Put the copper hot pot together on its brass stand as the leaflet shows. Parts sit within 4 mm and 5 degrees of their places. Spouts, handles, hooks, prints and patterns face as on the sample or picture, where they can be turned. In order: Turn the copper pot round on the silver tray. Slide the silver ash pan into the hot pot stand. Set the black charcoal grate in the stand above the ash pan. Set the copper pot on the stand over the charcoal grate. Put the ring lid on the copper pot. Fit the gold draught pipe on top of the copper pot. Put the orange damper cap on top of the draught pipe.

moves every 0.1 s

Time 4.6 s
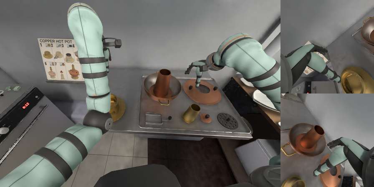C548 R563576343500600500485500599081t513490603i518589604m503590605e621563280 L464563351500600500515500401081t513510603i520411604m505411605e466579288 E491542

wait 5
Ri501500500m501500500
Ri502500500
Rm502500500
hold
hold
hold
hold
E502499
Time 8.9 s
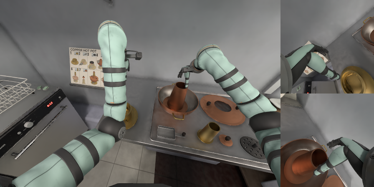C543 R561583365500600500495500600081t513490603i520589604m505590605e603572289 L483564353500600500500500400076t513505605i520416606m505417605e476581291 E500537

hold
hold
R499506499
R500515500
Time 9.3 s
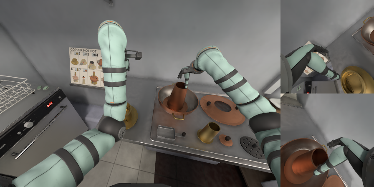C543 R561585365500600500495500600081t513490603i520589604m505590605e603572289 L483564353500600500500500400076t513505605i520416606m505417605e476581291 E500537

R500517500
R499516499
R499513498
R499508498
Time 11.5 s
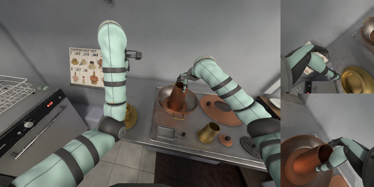C543 R561593365500600500495500600068t513499605i521579605m506580605e603577287 L483564353500600500500500400076t513505605i520416606m505417605e476581291 E500537

R499498499501494500500
R499498499501487500500
R499498499500480500500
R499498499500475500500
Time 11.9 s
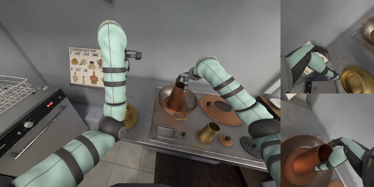C543 R561593365500600500477500597067t517500605i520580605m505579605e604578286 L483564353500600500500500400076t513505605i520416606m505417605e476581291 E500537

R499498498501472500500e497504500
R499498498501471500500t496542493i498477499
R499498499500471500500
R499498499500471500500t494542493
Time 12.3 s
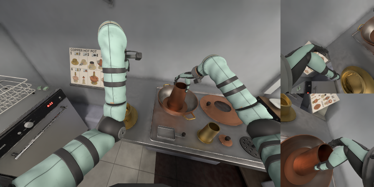C543 R561593366500600500440500580067t518499605i520580605m504579605e603578287 L483564353500600500500500400076t513505605i520416606m505417605e476581292 E500537

R499498499501471500500
R499498499501471500500
R499498499500472500500
R499498499500472500500t493542493i500477500
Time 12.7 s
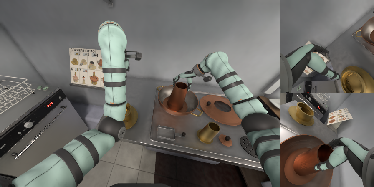C543 R561593365500600500415500552067t517499605i519580605m504579605e599575291 L483564353500600500500500400076t513505605i520416606m505417605e476581291 E500537

R498498499501471500500
R498498499501472500500
R498498499500477500500
R499498498500484500500
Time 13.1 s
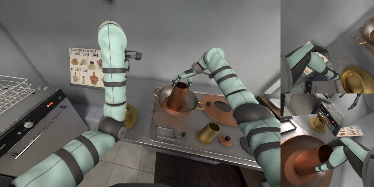C543 R561593366500600500401500511067t514499605i521579605m505580605e591569297 L483564353500600500500500400076t513505605i520416606m505417605e476581291 E500537

R499498498501491500500
hold
R499498498500499500500
hold
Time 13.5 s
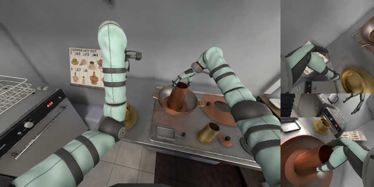C543 R561593366500600500400500503067t510500604i521579605m505580605e590568298 L483564353500600500500500400076t513505605i520416606m505417605e476581291 E500537

Rt499532497i498483500m501484499
Rt500511501i499494501m500494500 L501497499
R499497499t501499500i500501500m499500500 L506495499
Rt501499500m499501500 L512498498500501501500e495499504
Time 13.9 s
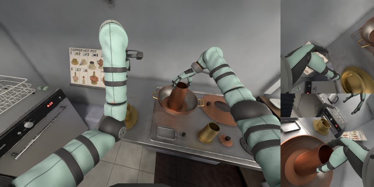C543 R561593366500600500400500503070t510498604i521580606m505581605e590568298 L485563353500600500500500400076t513505605i520416606m505417605e477580291 E500537

R499497498t500499500i500502500m500502500 L518503498500502502500e490502505
R499496498t500499500i500502500m500502500 L523508499e487504505
Rt500496500i500506500m500506500 L528512499500502501500e484503506
R499497498t501493499i499507499m500507500 L530515499500502502500e482502507
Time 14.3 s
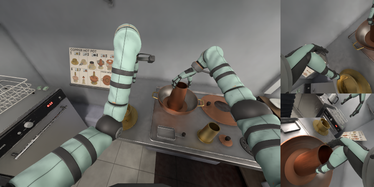C543 R561592365500600500400500503075t511496604i522583605m505584605e590567298 L495567353496600500497500400076t513505605i520416606m505417605e472581293 E500537

R499496498t502494499 L529516499500502502500e482499509
R499490499 L529517498500502502500e482496510
R499483499 L529517497500502501500e485492509
R499476498 L529517495500502501500e488491508
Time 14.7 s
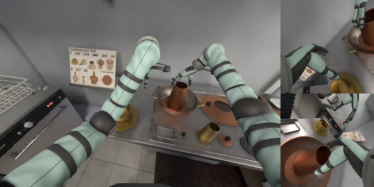C543 R561589366500600500400500503081t512490603i521589604m505589605e590565298 L509575353492600500495499400076t513505605i520416606m505417605e466580296 E500537

R500473497500501499500 L528517493501503501500e492490507
R504476497500502500500 L526517490501503501500e495491506
R511481497500503500500 L525516487500502501500e497489505
R522487496500504500500 L523517485500502501500e499490504
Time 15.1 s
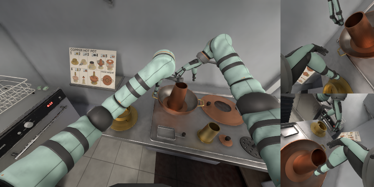C543 R564579365500600500400500505081t512490603i521589604m505589605e591560299 L521583350489599501492500400076t513505605i520416606m505417605e465576299 E500537

R532492496500506500500 L521515483500502501500e500491503
R542498494500508500500 L519515479500502501500e501491503
R548501492500508500500 L517515476500502502500e501491503
R546503489500508499500 L515514473500502502500e502491502
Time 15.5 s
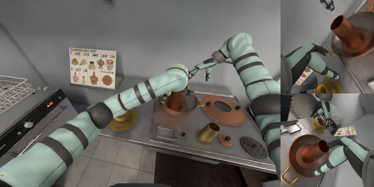C543 R582578363500600500401500516081t512490603i521589604m505589605e599558294 L530591341485599502489500401076t513505605i520416606m505417605e465572300 E500537

R540505485500507499500 L513513471500502502500e502490502
R534504479500507499500 L511513470500502502500e502488502
R530504474500507500500 L510514469499502502500e504488502
R525504467500507500500 L509515470499502502500e507496499
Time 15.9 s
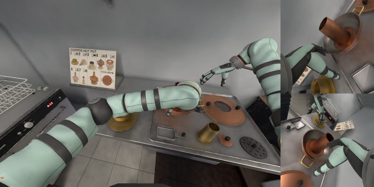C543 R596581357500600500403500526081t512490603i521589604m505589605e611562284 L535598331482598503486501401076t513505605i520416606m505417605e466568301 E500537

R520505461500507500500 L509517472500502502500e509505495
R516506456500507500500e529517456 L508518475500502502500
R512508454499508500500 L506518477e508504496
R509512459499507500500 L504519482500501501500e507498498
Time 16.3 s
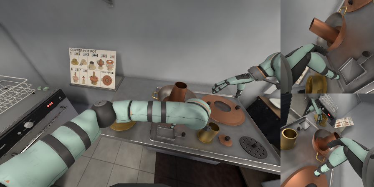C543 R606585337501600501408501538081t512490603i521589604m505589605e624569265 L539607318479598504483500401076t513505605i520416606m505417605e469569299 E500537

R506515467499506501500 L503520486500502502500e507495498
R504520475499505501500 L503521490500502502500e507495498
R503524481499505500500 L502521493e507497498
R502524488500505500500 L500517495500501501500e505498498
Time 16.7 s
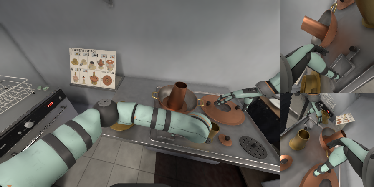C543 R609594326501600500411501546081t512490603i521589604m505589605e629576250 L541617314477597505481500402076t513505605i520416606m505417605e472568299 E500537

R500520493500504500500 L499511497e504499498
R499511496 L499506499e502500499
R499503499 L499501499
hold
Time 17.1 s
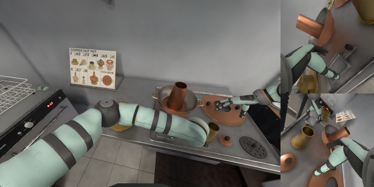C543 R609600325500600500413500549081t512490603i521589604m505589605e628580247 L541621314476597505480500402076t513505605i520416606m505417605e472567298 E500537

R499498499
hold
hold
Rt500510501i499495501m500495500 L499507499500501500500e503499499
Rt500515501i499489501m500489500 L499516499e505498498
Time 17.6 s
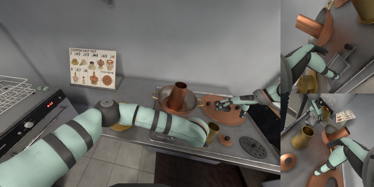C543 R609600325501600500413501549081t512491604i520588605m505589605e628580247 L541622314476597505480500402076t513505605i520416606m505417605e473567298 E500537

Rt500515501i500488501m500488500 L499518499e505503497
Rt500512500i500489500m500488500 L499516499
Rt500512500i500490500m500488500 L499513499
Rt500513500i500490500m500488500 L499510499
